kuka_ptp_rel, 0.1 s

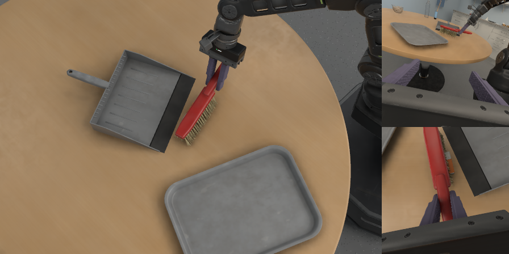R joints 97 -13 23 102 25 62 104, 283 -598 806, 41 -5 -91, -13 -99 0, 22. L joints 91 13 85 126 46 68 63, 386 54 851, 0 -96 -27, -100 -1 4, 110. Torso joints 274. Camera 985 -222 2346, -33 -23 -92, -41 91 -8

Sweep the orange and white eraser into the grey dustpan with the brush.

R: PTP_REL {A1 -0.34, A2 4.42, A3 0.20, A4 -5.69, A5 -2.16, A6 2.10, A7 -0.33}
R: GRIP(0.1)
